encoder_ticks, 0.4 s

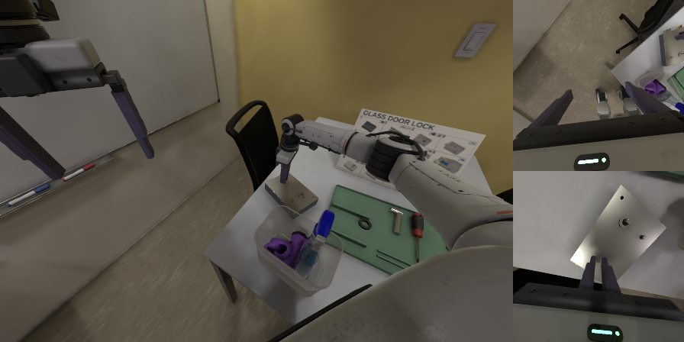R joints 71 37 -77 54 -103 82 157, 585 -349 58, 0 1 -100, -63 78 1, 14. L joints 128 25 -105 83 -57 97 -125, 465 121 407, 0 0 -100, 0 -100 0, 128. Torso joints 372. Base. Head -23 43. Camera 146 -32 597, 67 -29 -68, -39 -92 0
2850,2472,1171,2663,880,2978,3837,14,3501,2334,856,2990,1401,3149,629,128,372,0,0,2048,1787,2537

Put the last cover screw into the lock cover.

2880,2539,1158,2760,903,3009,3859,19,3501,2334,856,2991,1401,3148,630,128,372,0,0,2048,1787,2537
